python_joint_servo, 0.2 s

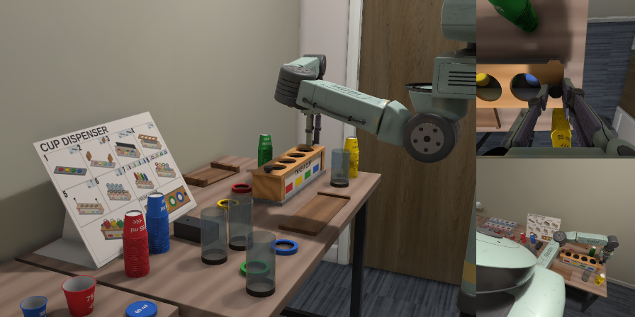R joints 5 103 90 80 77 92 -82, 638 -418 115, 1 0 -100, -5 -100 0, 23. Torso joints 617. Base. Camera 125 1189 507, 42 -87 -26, -90 -44 -1
arm.servo_j([0.079, 1.800, 1.566, 1.403, 1.352, 1.614, -1.439])
arm.gripper.move(0.023)
torso.move(0.617)
base.move(0.000, 0.000, 0.000)

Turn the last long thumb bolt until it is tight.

arm.servo_j([0.082, 1.768, 1.527, 1.395, 1.382, 1.649, -0.908])
arm.gripper.move(0.014)
torso.move(0.616)
